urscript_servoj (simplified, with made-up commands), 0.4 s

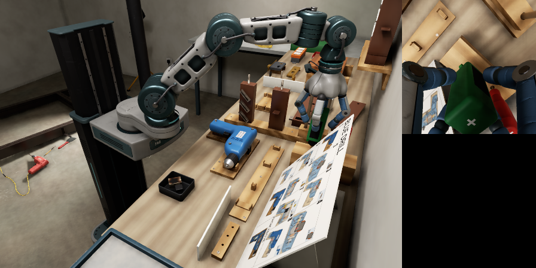R joints 8 -41 40 57 3 83 24, 634 244 187, 2 0 -100, 99 12 2, 55, tips 0 -36 157, 38 0 157, 0 38 157, -38 0 157. Torso joints 575. Base. Camera 803 -538 624, -53 65 -55, 79 61 -3
servoj([0.1332, -0.7204, 0.6953, 0.9894, 0.0438, 1.4415, 0.4209])
rq_move(168)
set_thumb([0.000, -0.036, 0.157])
set_index([0.038, 0.000, 0.157])
set_middle([0.000, 0.038, 0.157])
set_ring([-0.038, 0.000, 0.157])
set_torso([0.575])
set_base([0.000, 0.000, 0.0000])

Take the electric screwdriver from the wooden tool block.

servoj([0.1317, -0.7080, 0.7132, 0.9859, -0.0053, 1.4391, 0.4579])
rq_move(189)
set_thumb([0.000, -0.028, 0.157])
set_index([0.032, 0.000, 0.157])
set_middle([0.000, 0.032, 0.157])
set_ring([-0.032, 0.000, 0.157])
set_base([0.000, 0.000, 0.0001])
